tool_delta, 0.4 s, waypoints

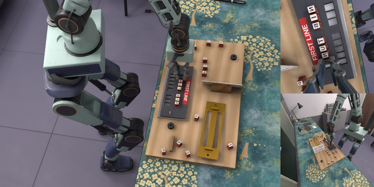R 30 1207 849, 1 100 0, -98 1 20, 13. Camera 1270, -9 84 54, 99 11 0

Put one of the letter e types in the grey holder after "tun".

R500500500500500500511
